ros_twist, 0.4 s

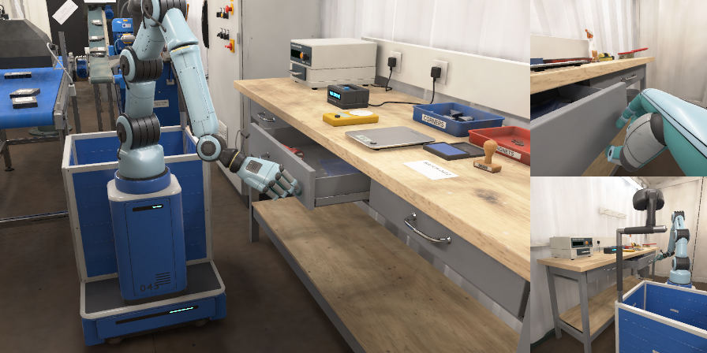R 758 380 754, -5 70 -71, 92 31 24, 21, tips 18 29 148, 18 83 149, 8 52 89, -12 48 79, -26 47 71. Camera 1983 -120 1301, -88 30 -36, 32 95 0

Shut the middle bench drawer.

twist: {linear: {x: -0.003, y: 0.190, z: 0.000}, angular: {x: 0.09, y: 0.04, z: 0.02}}
gripper: {position: 0.021}
thumb: {thumb_x: 0.000, thumb_y: 0.000, thumb_z: 0.000}
index: {index_x: 0.002, index_y: 0.002, index_z: 0.002}
middle: {middle_x: 0.000, middle_y: 0.000, middle_z: 0.000}
ring: {ring_x: 0.000, ring_y: 0.000, ring_z: 0.000}
little: {little_x: 0.000, little_y: 0.000, little_z: 0.000}
